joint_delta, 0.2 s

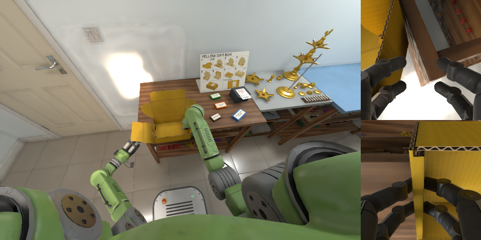R joints -11 -24 63 68 31 -106 -48, 529 -124 831, 34 2 -94, -4 100 0, 3, tips 18 -11 145, 18 8 146, -18 7 145, -18 -12 146. L joints 42 -26 28 74 107 -91 -90, 470 228 794, 79 -57 -22, -1 35 -94, 38, tips 19 28 146, 18 -26 146, -18 -27 146, -18 27 147. Torso joints 686. Base. Head -8 55. Camera 103 -10 1522, 57 -8 -82, -14 -99 0

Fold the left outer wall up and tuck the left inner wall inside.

R500502499498500500500497t501520490i500470482m500466478r500532481 L456453538572436524530503t500500500i500497500m500499500r500501500 B500500500
